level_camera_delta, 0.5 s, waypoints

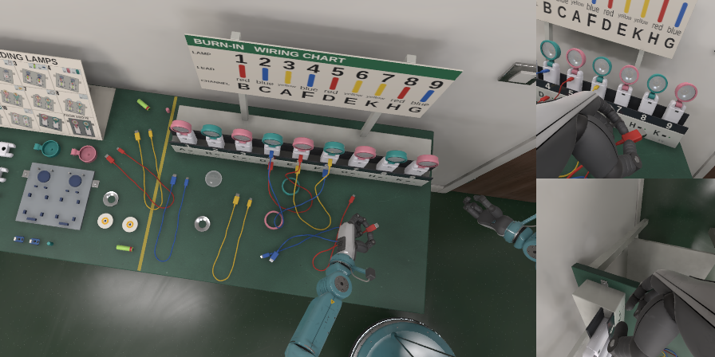R 603 1234 255, -71 -15 69, -12 99 9, 12, tips 17 28 106, 17 66 108, 6 44 74. L 290 1184 152, 78 56 30, 36 -1 -93, 4, tips 18 -32 107, 18 -59 109, 6 -44 64. Base. Camera 1357, 1 97 24, 100 -1 0

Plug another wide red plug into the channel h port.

R500500500500499500501t499500500i500500500m500500500 L501458469502512489496t500499499i501505498m500500503 B500500500
